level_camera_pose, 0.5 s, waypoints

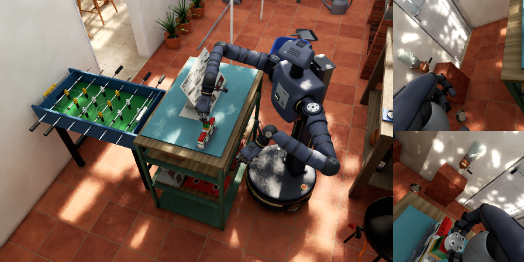R -41 1363 1269, 0 100 0, -42 0 -91, 25, tips 15 26 124, 24 66 126, 7 66 125, -10 43 56, -22 42 51. L 165 1394 982, 0 100 0, 94 0 33, 35, tips 15 -12 111, 15 -81 112, 6 -43 74, -10 -40 66, -21 -39 59. Base. Camera 2437, -5 76 65, 100 7 0
R490841567500600500458500409025t500500500i500500500m500500500r500500500l500500500 L541849496500600500594500533035t500500500i500500500m500500500r500500500l500500500 B500500500

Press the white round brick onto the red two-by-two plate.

R489843567502600499457500410010t501515496i499491498m500493498 L541849496500600500594500533036m500500499r500500499
